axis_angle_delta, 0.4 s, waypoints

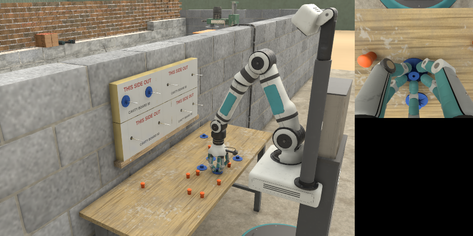R 419 -32 23, 0 0 -100, 81 58 0, 26, tips 0 -21 146, 20 -7 147, 13 17 147, -12 16 147, -20 -7 147. Base. Camera -205 1345 882, 50 -79 -35, -85 -53 -2

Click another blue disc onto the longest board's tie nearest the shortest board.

position: 0.0 0.1 -0.6; rotation: -0.53 0.45 0.72 0.7; gripper: 0.1; thumb: 0.0 0.8 -0.1; index: -1.0 0.3 -0.2; middle: -0.6 -0.9 -0.2; ring: 0.6 -0.9 -0.4; little: 1.0 0.3 -0.2
base: 0.0 0.0 0.0
